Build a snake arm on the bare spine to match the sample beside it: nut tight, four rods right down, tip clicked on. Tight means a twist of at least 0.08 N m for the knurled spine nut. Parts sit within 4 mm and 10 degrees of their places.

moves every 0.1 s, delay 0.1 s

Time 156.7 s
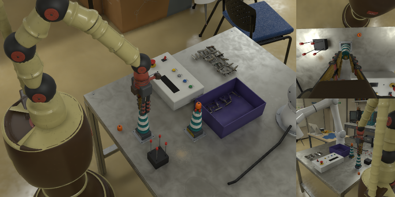C548 R491825524500600500437500577025e417681517

R499499500500442500500
R499498499500442500500
R499498499500442500500
R500498499500442500500
R500499499500442500500
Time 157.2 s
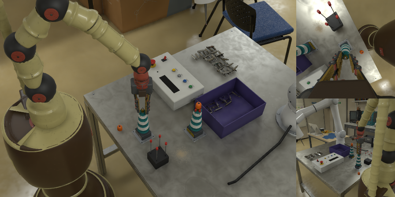C548 R491825524500600500402500482025e417681517

R500499499500442500500
R499499500500442500500e501503501
R499498500500442500500
R499498500500442500500
R500498499500442500500
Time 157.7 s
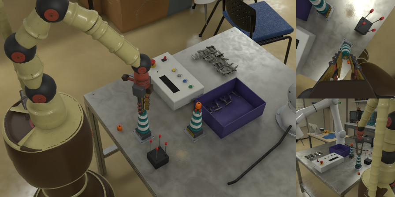C548 R491825524500600500469500405025e417682517

R499499499500442500500
R499499500500443500500
R499498500500443500500
R499498500500442500500
R499498500500442499500
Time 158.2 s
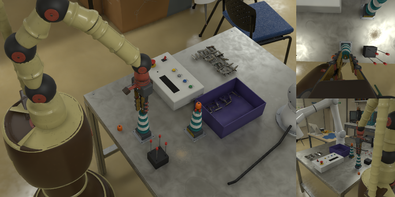C548 R492825524499600500568501427025e417682517

R499499499500442499500
R499499499500442500500
R499499500499442500500
R499498500500442499500
R499498500500442500500
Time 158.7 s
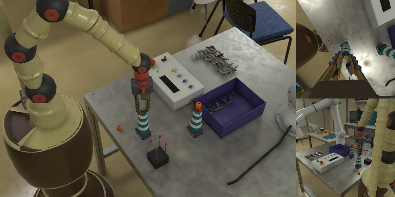C548 R492825524500600500597500526025e417681517

R499498499500442500500
R499499499500443500485
R499499499500447500500
R499498500500454500500
R499498500500472500500
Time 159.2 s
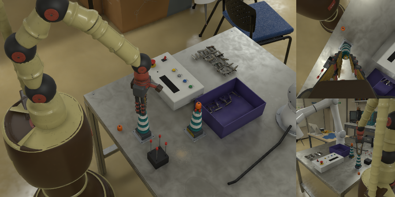C548 R491825524499600500529500596024e417681517

hold
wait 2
R499499499500500500495
hold
hold
R499499499500519499500
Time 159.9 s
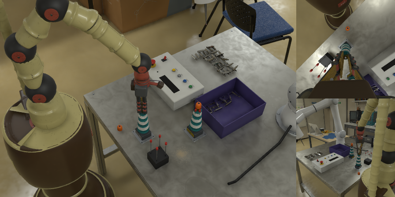C548 R491825524499600500513500599014e417681517

R499499499500539499500
R499499499500551500500
R499499499501555500500
R499499499501558500500
R499499499500558500500
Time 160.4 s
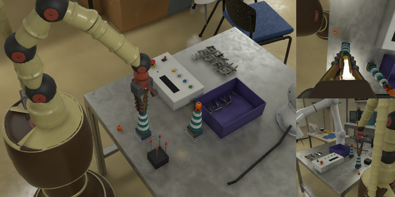C548 R492825524500600500579500561014e417681517

R499499499500558501500
R499499499500558500500
R498499499500558500500
R499499499501558500500
R499499499501558500500
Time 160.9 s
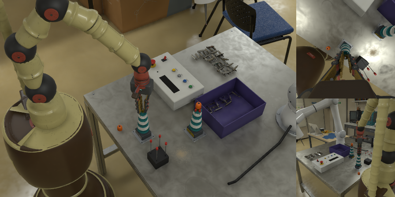C548 R492825524500600500591500459014e417681517

R499499499500558500500
R499499500500558500500
R499499500501558500500
R499499500501558500504
R499499500500558500500
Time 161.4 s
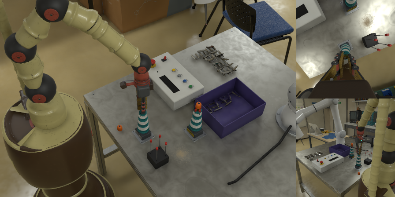C548 R492825524500600500508500400014e417681517

R499499500500558500500
R499499500501558500500
R499499500501558500500
R499499500500558500500
R499499500500558499500
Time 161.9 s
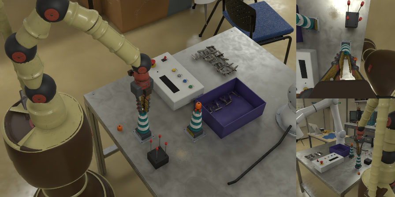C548 R491825524499600500416499446014e418681517

R499499499500558499500
R499499499500558500500
R499499499500558500500
R499499499500558499500
R499499499500557499511
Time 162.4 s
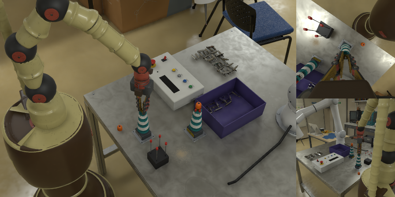C548 R491825524500600500412500548014e417681517

R499499499500553500500
R499499499500546500500
R499499499500528500500
R499499499500510500500
hold
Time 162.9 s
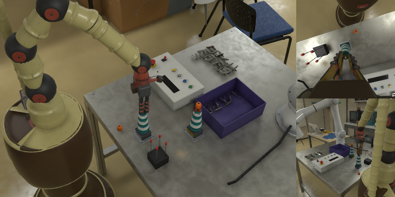C548 R491825524500600500469500595023e417681517

hold
hold
hold
R499498500500481500500
R499498499500461500500
R499499499500449500500
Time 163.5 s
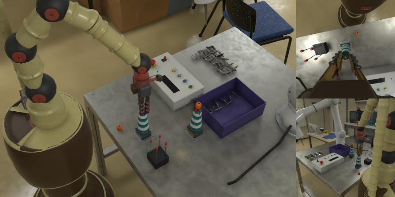C548 R491825524500600500452500588025e418681517

R499499499500445500500
R499499499500442500500
R499498499500442500500
R499498500500442500500
R499498500500442500500
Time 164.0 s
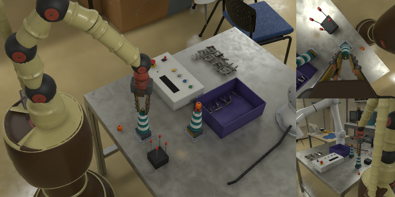C548 R491825524500600500400500503025e417681517

R499499499500442500500
R499499499500442500500
R499499499500442500500
R499499500500442500500
R499499500500442500500
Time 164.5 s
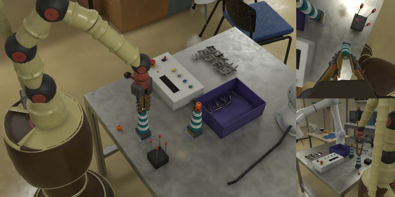C548 R491825524500600500450500414025e417681517

R500499500500442500500
R500498499500443500500
R499498499500443500500
R499498499500442500500
R499499500500442500500
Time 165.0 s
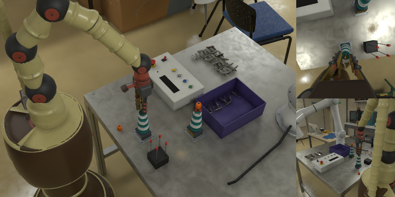C548 R491825524499600500551501414025e418681517

R499499500500442499500
R499499500500442499500
R499498499499442500500
R499498499499442500500
R499499500500442500500
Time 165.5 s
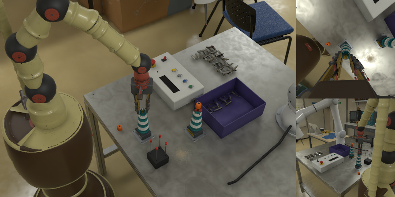C548 R492825524499600500600501504025e418681517

R499499500500442500500
R499499500500442500500
R499498499500443500485
R499498499500447500500
R499498499500454500500
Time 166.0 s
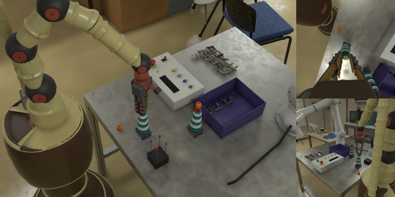C548 R492825524499600500545501589025e418681517

R499499500500472500500
hold
Re498503499
hold
R499499499500500500495
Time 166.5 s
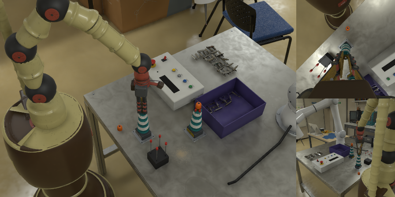C548 R492825524500600500513500599014e418681517

hold
hold
R499499499500519500500
R499499499500539500500
R499499499500551500500
R499499499500555500500
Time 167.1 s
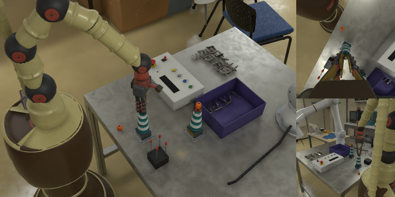C548 R492825524499600500548500588014e417682517

R499499499500557500500
R499499499500558500500
R499499499500558500500
R499499499500558500500
R499499499500558500500
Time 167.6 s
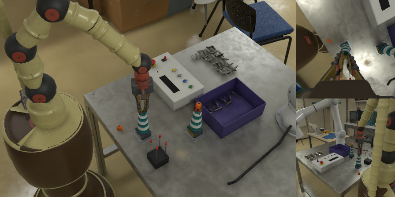C548 R492825524499600500600501501014e418682517

R499499499500558500500
R499499499500558500500
R499499500500558499500
R499499500500558499500
R499499500500558500500
